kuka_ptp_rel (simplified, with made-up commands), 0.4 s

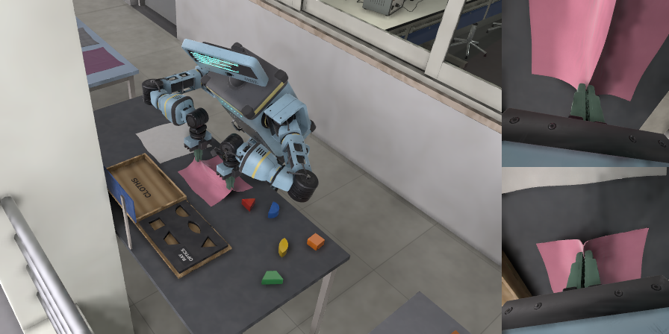R joints 126 6 -85 106 -88 93 8, 389 54 851, 0 1 -100, -100 -4 0, 2. L joints 103 64 -59 135 91 -105 -19, 383 275 851, 1 1 -100, -100 -4 -1, 2. Torso joints 291. Base. Camera 1268 1388 2153, -51 -57 -64, -78 62 6

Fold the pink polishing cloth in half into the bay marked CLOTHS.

R: PTP_REL {A1 7.55, A2 0.30, A3 5.89, A4 -6.90, A5 7.82, A6 5.67, A7 -5.57}
R: GRIP(0.0)
L: PTP_REL {A1 21.67, A2 -3.66, A3 -9.14, A4 -8.85, A5 11.65, A6 -2.51, A7 -0.72}
L: GRIP(0.4)
